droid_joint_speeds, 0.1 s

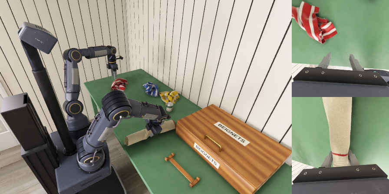R joints 8 22 5 106 2 52 -4, 431 -180 59, 0 39 -92, 0 -92 -39, 46. L joints 8 16 -12 74 -16 83 -18, 452 421 201, 0 0 -100, 0 -100 0, 60. Torso joints 409. Base. Camera 31 -784 794, 44 71 -55, 85 -53 -1

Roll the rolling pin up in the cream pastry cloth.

[0.04, 0.02, 0.01, 0.09, 0.06, -0.13, -0.06, 0.66, 0.00, 0.00, 0.00, 0.00, 0.00, 0.00, 0.00, 0.46, 0.000, 0.000, 0.000, 0.00]
